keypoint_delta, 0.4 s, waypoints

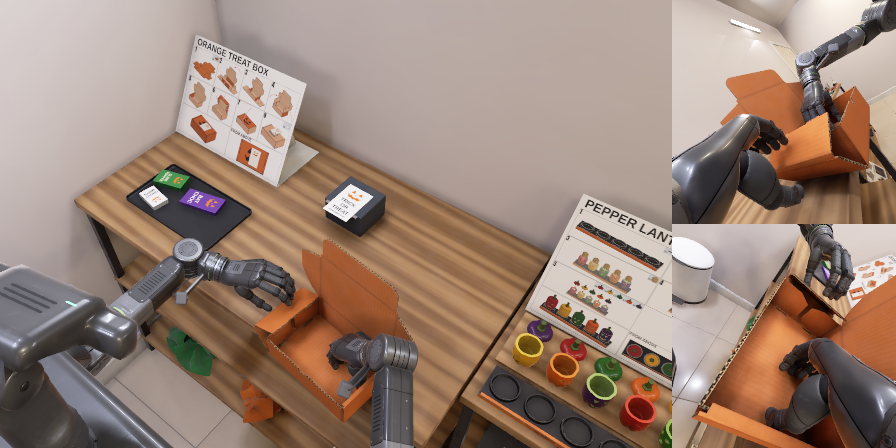R 18 1141 617, 1 100 1, -66 0 75, 54, tips 15 12 124, 21 80 126, 4 82 125, -13 82 122, -27 85 109. L -139 1089 764, 67 71 -21, -68 71 21, 59, tips 15 -10 124, 21 -84 126, 4 -84 125, -12 -84 122, -27 -86 109. Base. Camera 1958, 0 74 68, 100 1 0

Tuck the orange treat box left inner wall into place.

R498516501510497484500504496t501500500i499512500m500503501l500499500 L532501469503497498497503500t500500500i500500500m500500500r500500500 B500500500
